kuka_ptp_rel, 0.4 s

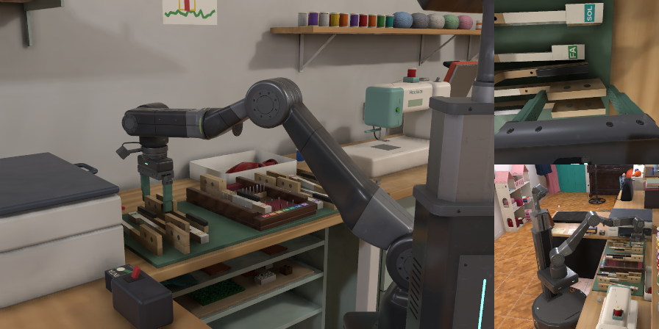R joints -65 54 38 0 87 -64, 405 589 49, 0 0 -100, 78 63 0, 103. Torso joints 226. Base. Camera -905 351 469, 97 0 -24, 0 -100 0

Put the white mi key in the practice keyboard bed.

GRIP(76.1)
